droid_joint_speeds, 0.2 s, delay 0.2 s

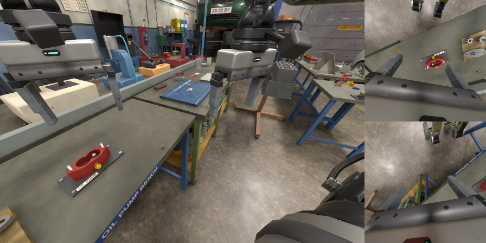R joints -2 127 30 121 -45 90 -138, 299 -271 260, 0 0 -100, 0 100 0, 110. L joints 126 18 -96 87 124 -98 69, 402 36 275, 0 0 -100, 0 100 0, 110. Torso joints 394. Base. Head -27 36. Camera 119 -40 404, 72 -37 -58, -45 -89 0

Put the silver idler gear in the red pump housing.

[0.02, -0.01, 0.00, 0.01, 0.00, 0.01, 0.00, 0.00, 0.01, 0.00, 0.00, 0.01, 0.00, 0.00, 0.01, 0.00, 0.000, 0.098, 0.004, 0.35, 0.00, 0.00]
